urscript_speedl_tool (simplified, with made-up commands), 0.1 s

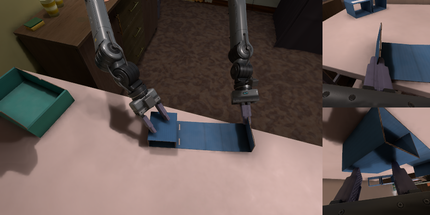R -10 554 283, 52 69 -51, 70 0 72, 60. L 336 595 313, 2 37 -93, -97 23 7, 2. Base. Camera 641, 0 84 54, 100 0 0

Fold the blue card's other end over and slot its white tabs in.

right: speedl(in_tool([0.000, 0.000, 0.000, 0.00, 0.00, 0.00]), a=5)
right: rq_move(93)
left: speedl(in_tool([0.099, 0.014, -0.032, 0.28, 0.27, 0.75]), a=5)
left: rq_move(242)
set_base([0.000, 0.000, 0.00])
